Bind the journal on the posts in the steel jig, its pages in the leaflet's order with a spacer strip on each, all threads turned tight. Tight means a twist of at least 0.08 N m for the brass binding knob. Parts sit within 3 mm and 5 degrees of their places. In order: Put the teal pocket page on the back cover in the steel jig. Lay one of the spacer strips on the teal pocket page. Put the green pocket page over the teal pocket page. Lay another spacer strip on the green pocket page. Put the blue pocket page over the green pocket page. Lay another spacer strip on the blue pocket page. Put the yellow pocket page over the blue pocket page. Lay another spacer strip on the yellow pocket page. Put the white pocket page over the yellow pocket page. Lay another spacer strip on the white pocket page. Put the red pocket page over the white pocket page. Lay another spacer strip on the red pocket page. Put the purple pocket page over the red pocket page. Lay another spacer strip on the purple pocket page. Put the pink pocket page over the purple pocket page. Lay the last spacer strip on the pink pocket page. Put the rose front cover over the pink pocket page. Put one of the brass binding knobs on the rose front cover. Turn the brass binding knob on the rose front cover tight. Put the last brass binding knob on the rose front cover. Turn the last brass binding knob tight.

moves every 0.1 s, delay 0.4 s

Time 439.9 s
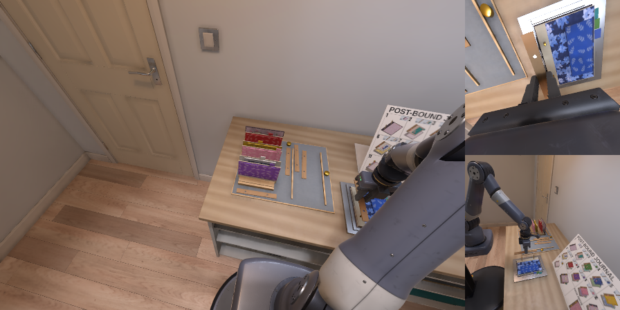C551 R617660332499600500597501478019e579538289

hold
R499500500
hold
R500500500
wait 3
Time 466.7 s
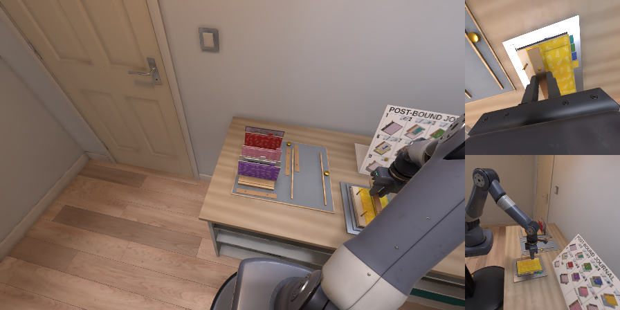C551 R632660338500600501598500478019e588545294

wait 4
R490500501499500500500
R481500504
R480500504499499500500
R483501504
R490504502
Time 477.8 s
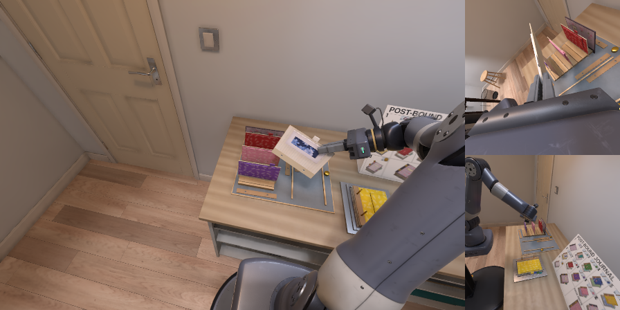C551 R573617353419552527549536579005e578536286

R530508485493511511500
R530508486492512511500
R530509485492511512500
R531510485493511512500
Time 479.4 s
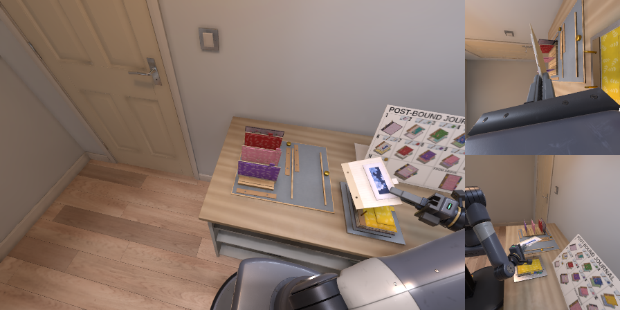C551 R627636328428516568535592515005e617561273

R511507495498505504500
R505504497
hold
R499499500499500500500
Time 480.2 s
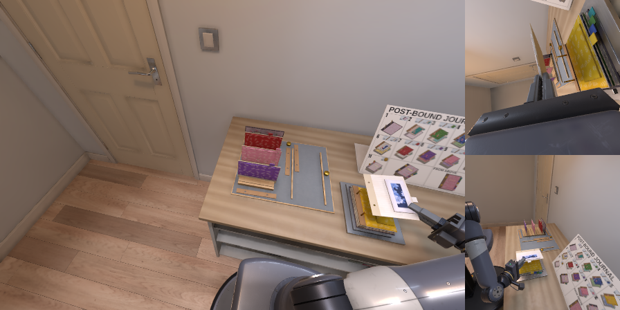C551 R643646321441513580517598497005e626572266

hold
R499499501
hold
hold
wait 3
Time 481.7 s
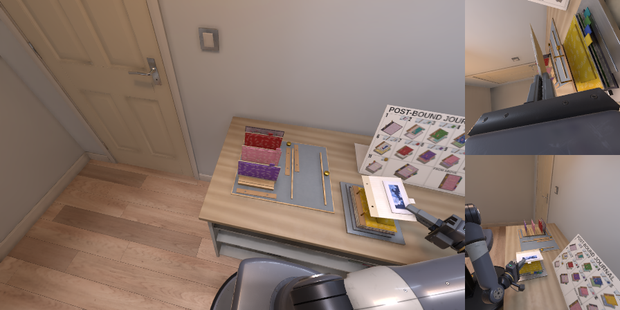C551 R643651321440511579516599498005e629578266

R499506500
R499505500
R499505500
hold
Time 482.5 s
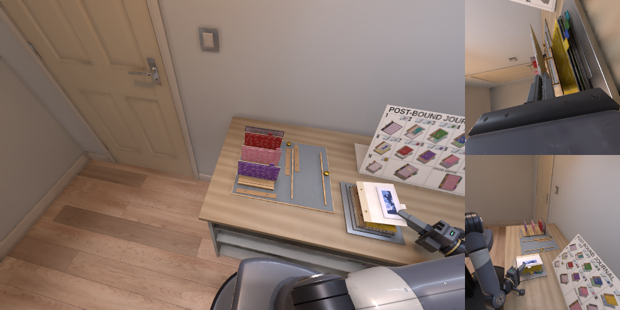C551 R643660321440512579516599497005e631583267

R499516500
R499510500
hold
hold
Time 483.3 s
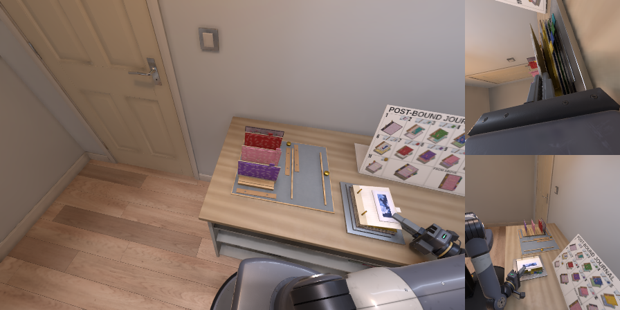C551 R643666321440512579516599497005e632588267

hold
hold
hold
R510498497
R521497494
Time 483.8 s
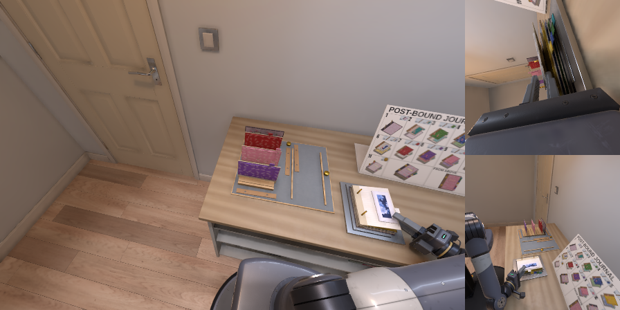C551 R643666321440512579516599497016e633588267

R525497493
R523495496499500499484
R511486503497498495500
R499476510494496490500
R488471515491495487500
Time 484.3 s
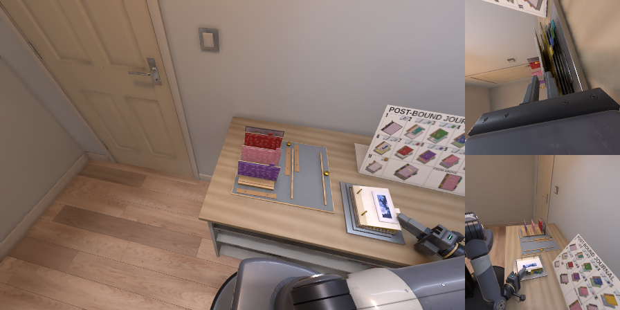C551 R648666320440512579516599497016e633590266

R481470519490494486500
R475475523490494485500
R472482526490494485500
R470491529490494486500
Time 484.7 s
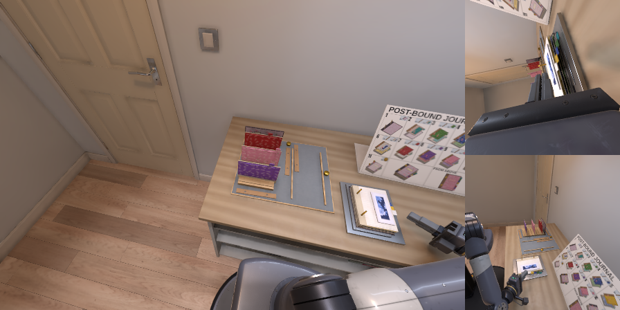C551 R653660321439520576524597493000e632586267

R467497533490493486500
R465502535490493486500
R465504536490494485500
R465504536490494485500
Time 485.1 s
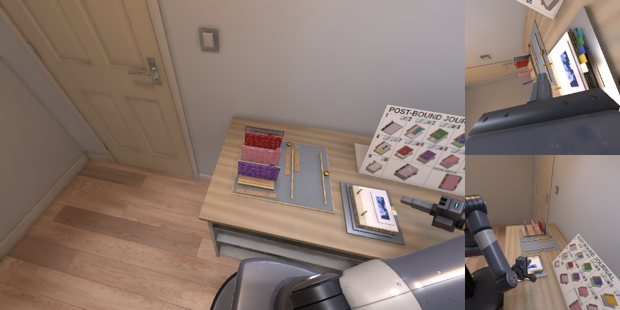C551 R642649333440548565548586481000e616562277

R465504535490494486500
R465504536491494486500
R465504537491494486500
R465504536490494486500
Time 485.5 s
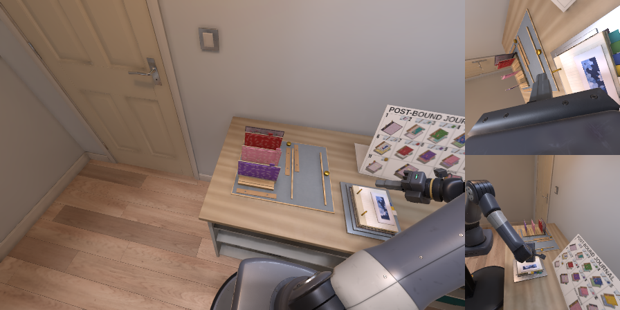C551 R626651348447569549568569475000e602552288

R465503536490494485500
R467503535491495485500
R467503535491495486500
R466506536491494487500
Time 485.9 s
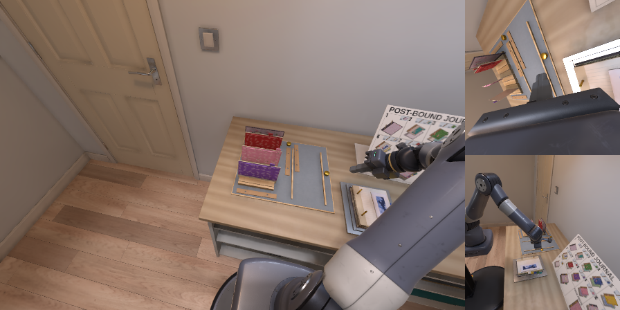C551 R613653362458584535581552473000e592549296

R467510535491494487500
R469519532492495488500
R473527529493496490500
R477531524495497492500
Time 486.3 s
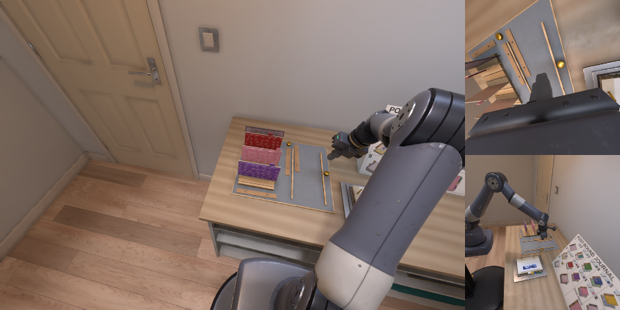C551 R598655378476595519593528475000e578549307

R483530518497498494500
R488524512498498496500
R492515507
R496507503
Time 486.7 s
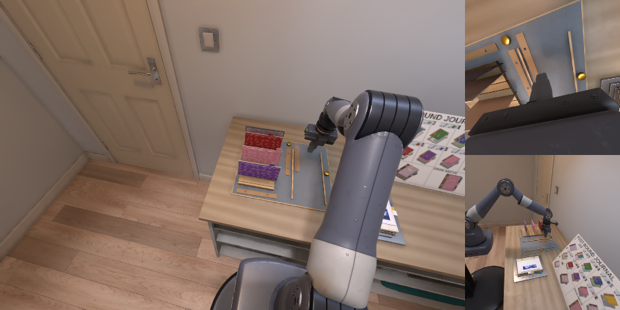C551 R583665394494600503598506481000e566562324

R500502500500500500500
hold
hold
hold
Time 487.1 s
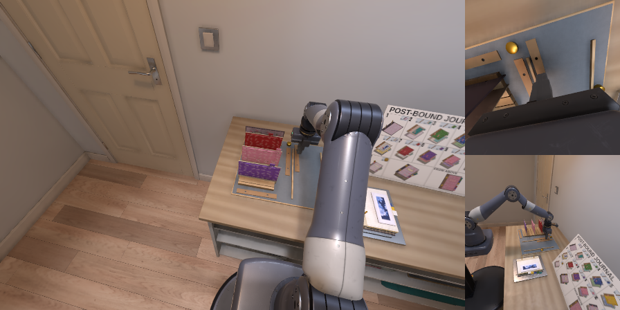C551 R578674399500600500598500483000e564569329

hold
hold
R501498499
hold
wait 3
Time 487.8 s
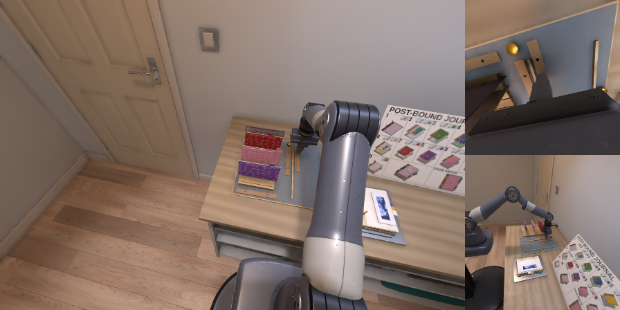C551 R578675399500600500598500483000e564569330

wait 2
R501506498
R501511498501501499500
R501511499
R500507499
R500505499
R501502499
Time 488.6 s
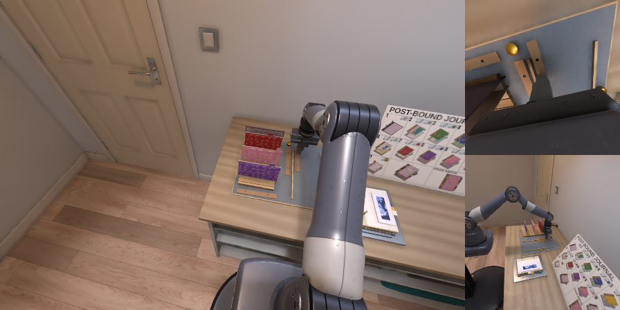C551 R579675399500600500598500483000e564570330

R504501499
R508501498
R510501497
R509501497500500500500
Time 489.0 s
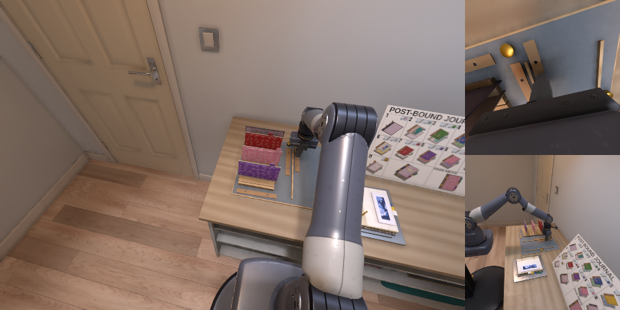C551 R579679399500600501598500482000e564571331

R507501497
R506501498
R504499499
R501497499500500500528
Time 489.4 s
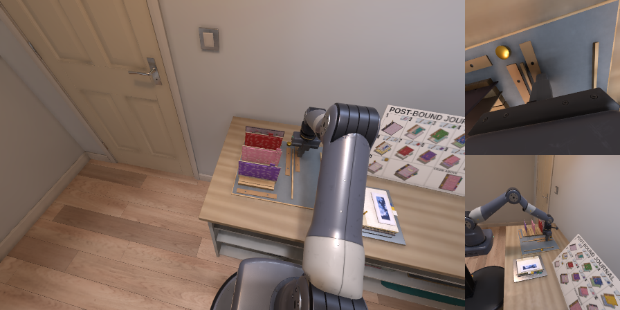C551 R582679399500600501598500482000e566572331

R496494500
R493491500
R495491500
R498493500
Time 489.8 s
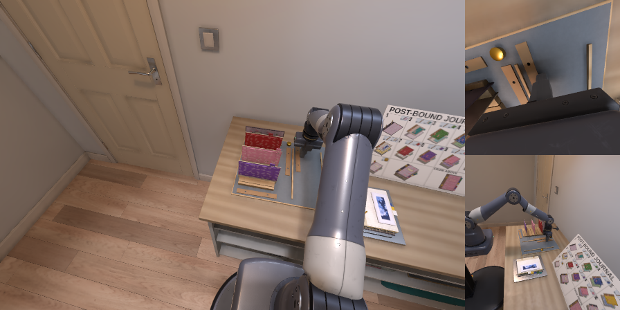C551 R584679398500600500598500482000e567572330

R500495500
hold
hold
hold
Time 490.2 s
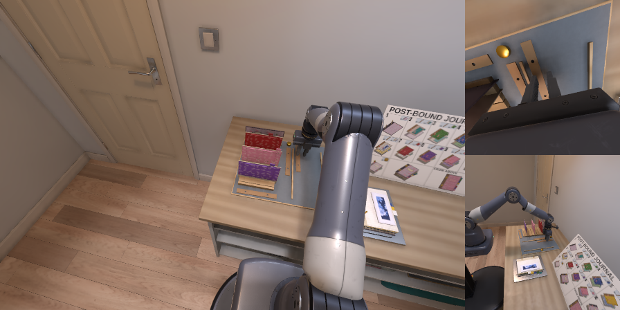C551 R582676398500600500598500482028e565570330

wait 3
R501499513
R502498528
R502498532
R501497530
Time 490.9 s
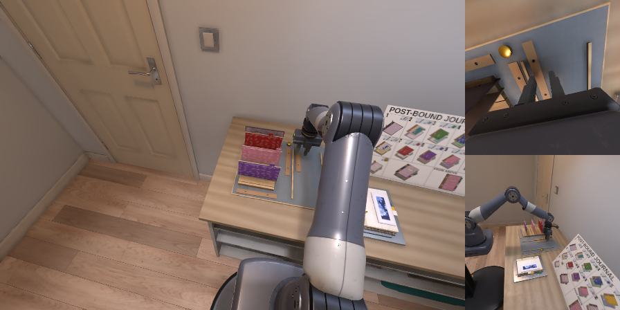C551 R582675399500600500598500482028e565570329

R501498518
hold
hold
hold
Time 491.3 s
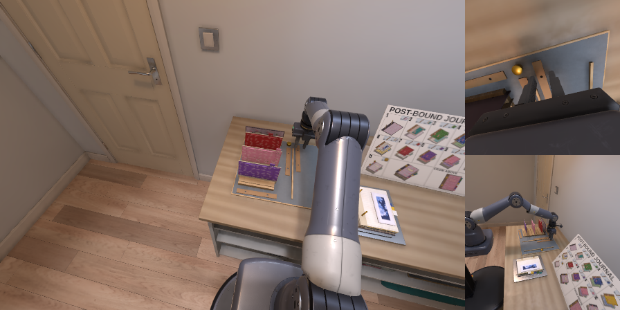C551 R582674412500600500598500482028e566582335

hold
hold
hold
R499506499500501500500
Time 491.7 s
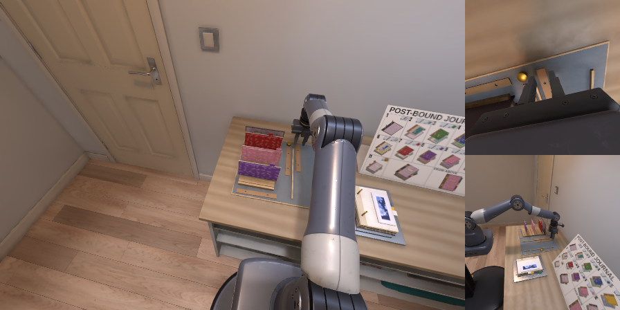C551 R582675413500600500598500482028e566584336

R498513500
R499513500
R500507499
R500504498
R500502499
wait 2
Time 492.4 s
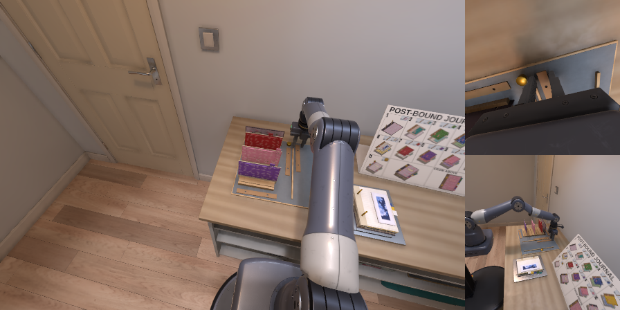C551 R582679414500600500598500481028e566587337

R500499499500500500472
hold
hold
hold
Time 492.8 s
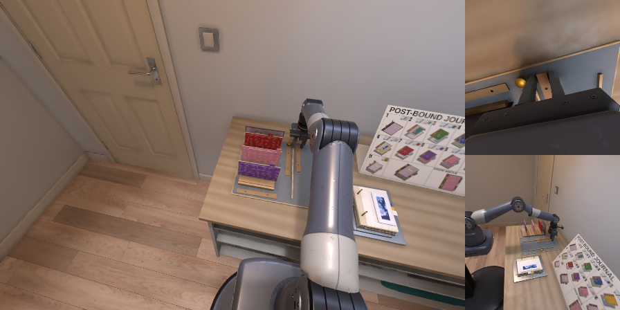C551 R582680414500600500598500481028e566587337

hold
hold
R501486499
R502474497
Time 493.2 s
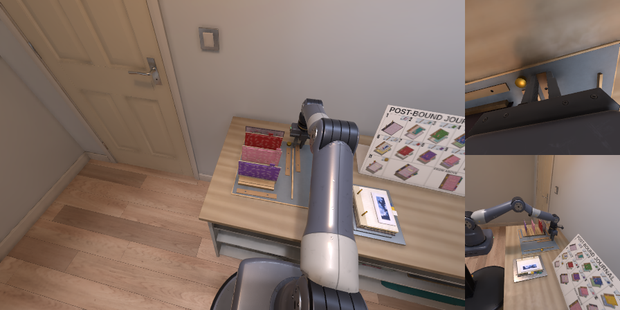C551 R582680414500600500598500481019e566587337

R506467487
R512469476
R519476465500501500500
R522486458
R523490456
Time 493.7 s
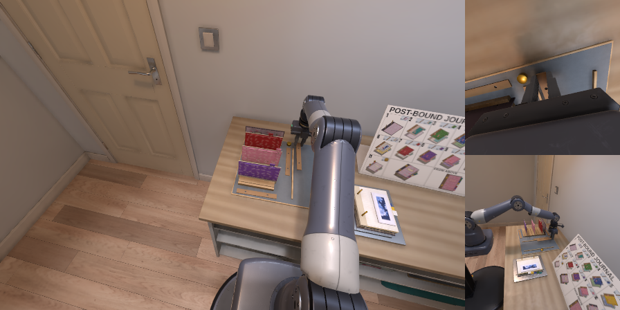C551 R582673412500600500598500481019e566580334

R524490455
R524490455499501500500
R524490454
R524489454500501500500
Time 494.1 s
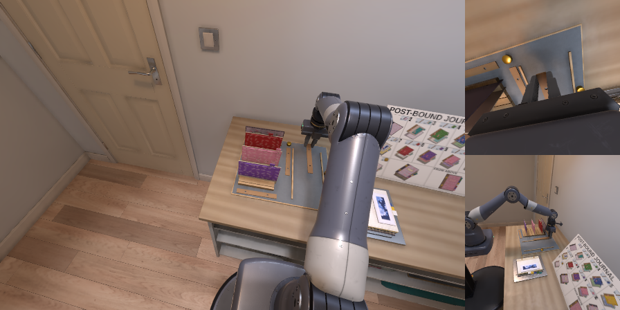C551 R591664397500600501598500480019e570563324

R523490456
R523492455499501500500
R524494455
R522500459
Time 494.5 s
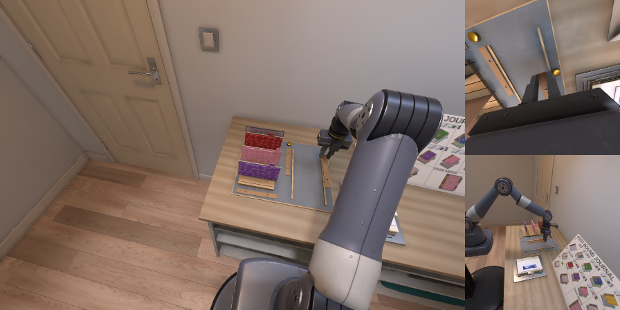C551 R601660377500600500598500479019e574551312

R518506465
R513508474
R509506483
R504503491
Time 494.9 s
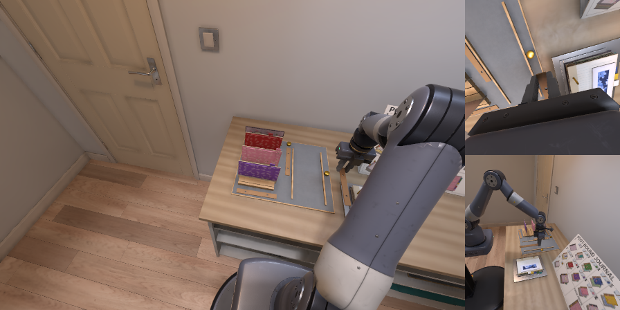C551 R610657361499600500598501478019e577546303

hold
hold
R500499500
hold
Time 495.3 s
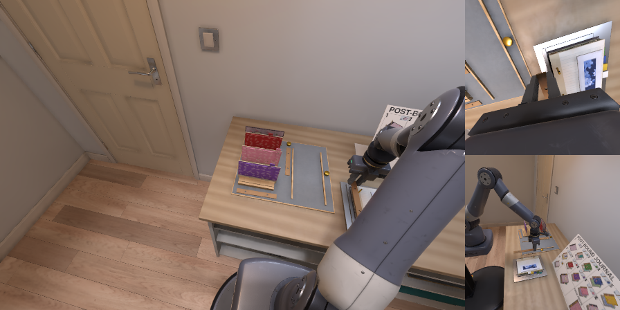C551 R617660348499600500598501478019e581544298

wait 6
R509500503500501500500
R519500506
R521501506
R517501505
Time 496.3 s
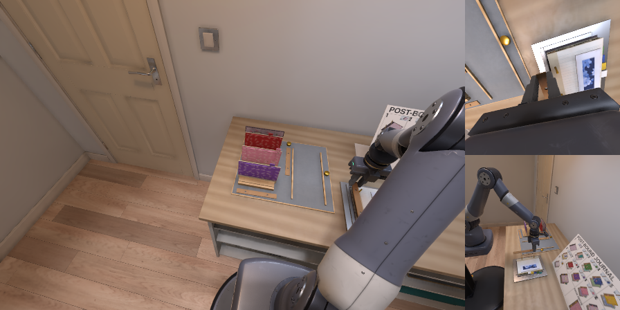C551 R617660349500600500598500478019e581544298

R510503503
R503504501
R500504499
R500504499
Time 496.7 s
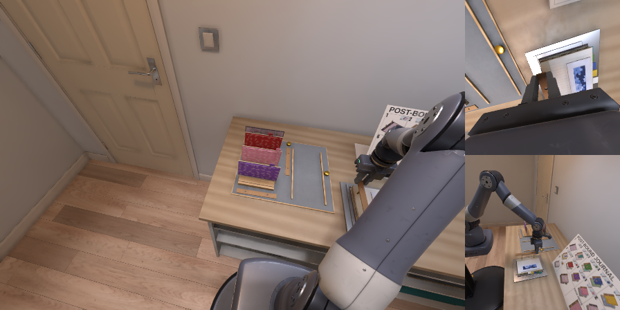C551 R625661351499600500597501477019e585548301

R500504499
R500504499
R499504499
R499504500
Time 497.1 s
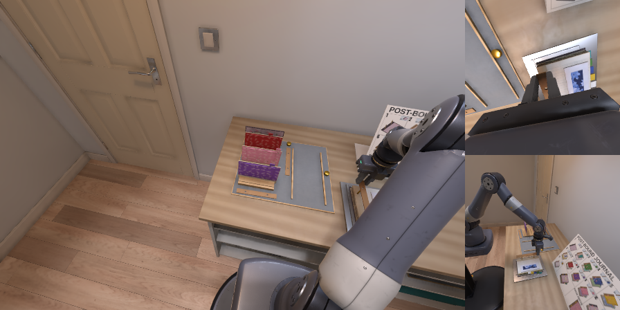C551 R626663352500600500597500477019e586549301

hold
R500500499
hold
hold
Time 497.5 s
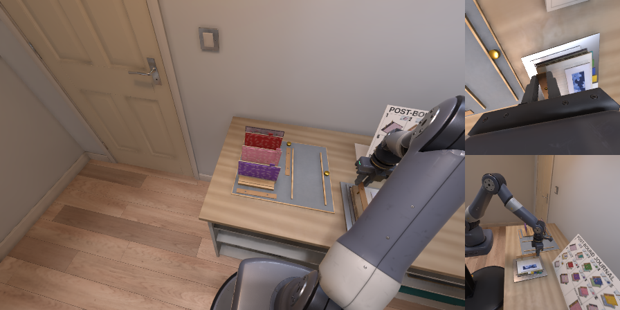C551 R626665352500600500597500477019e587550302

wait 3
R499500499
hold
hold
R500508499
R500516499
R500516499
R499510500
R499505500
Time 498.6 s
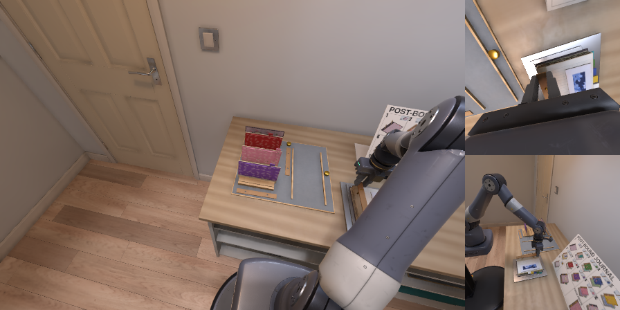C551 R626666352500600500597500477019e587550302

hold
R500503500
hold
hold
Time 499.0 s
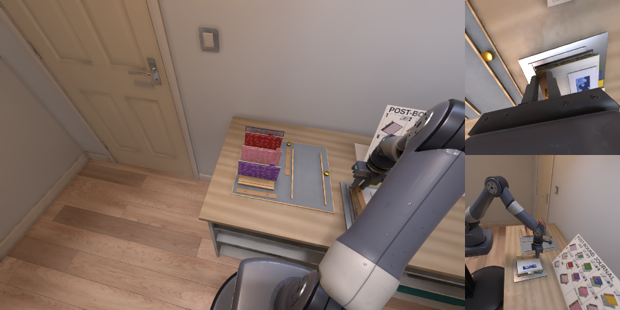C551 R626671352500600499597500478019e588553305

R500503500501500499510
R500502500501500499508
hold
hold
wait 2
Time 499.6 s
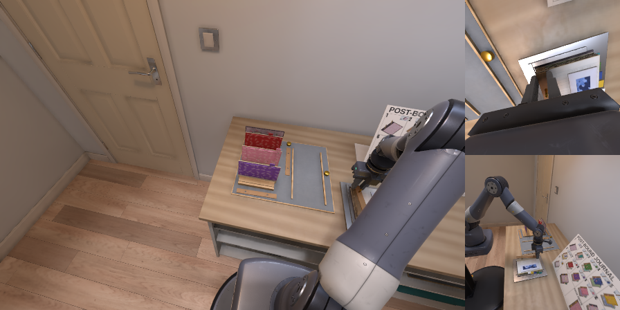C551 R626671352500600500597500478027e588553305

R499476500
R497454501501499501488
R488455507503493502500
R479469513505487503500
R473481517507484504500
